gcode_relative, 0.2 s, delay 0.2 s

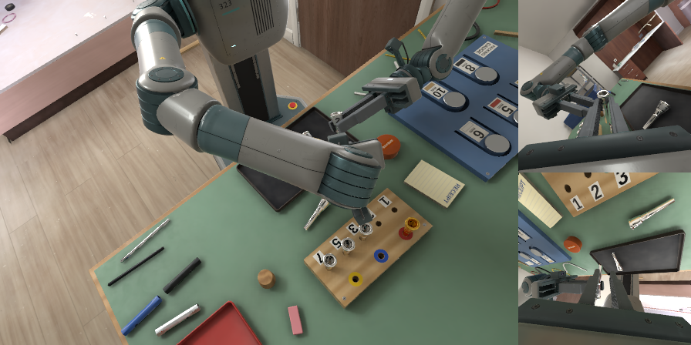R 626 -34 129, -58 34 -74, -39 -91 -12, 24. L 588 -3 140, 9 -100 -2, -79 -6 -62, 20. Camera 944 -270 735, -50 9 -86, 45 88 -17

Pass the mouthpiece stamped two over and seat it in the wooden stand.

T1 G91 G1 X-11.2 Y-21.2 Z-2.9 A-2.0 B-5.9 C4.1 S24.3
T2 G91 G1 X25.8 Y-4.2 Z-2.9 A0.6 B5.5 C3.6 S0.0
